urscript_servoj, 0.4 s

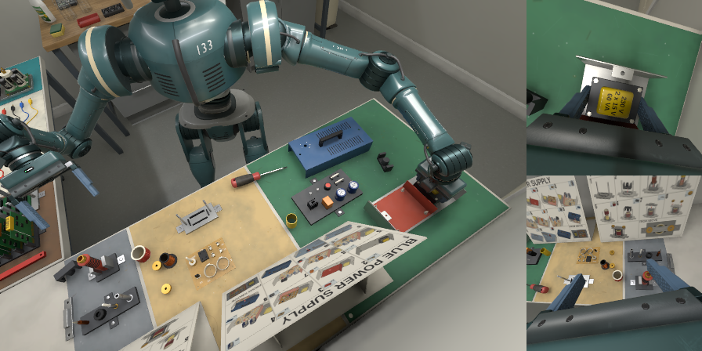R joints 17 45 19 129 -106 94 -5, 433 -294 258, 63 43 -64, 57 -82 1, 110. L joints 45 69 -48 62 -121 86 103, 410 656 36, -12 30 -95, 92 40 1, 78. Torso joints 442. Base. Camera 721 176 747, -52 -3 -85, 10 99 -9
servoj([0.2887, 0.7914, 0.3237, 2.2579, -1.8478, 1.6344, -0.0813]) # right
rq_move(0) # right
servoj([0.7836, 1.2090, -0.8295, 1.0860, -2.1116, 1.5025, 1.8023]) # left
rq_move(74) # left
set_torso([0.442])
set_base([0.000, 0.000, 0.0000])

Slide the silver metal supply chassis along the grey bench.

servoj([0.2821, 0.7903, 0.3316, 2.2606, -1.8461, 1.6346, -0.0840]) # right
servoj([0.7495, 1.2673, -0.8247, 1.0693, -2.0885, 1.4745, 1.7565]) # left
rq_move(98) # left
set_base([0.000, 0.000, 0.0002])
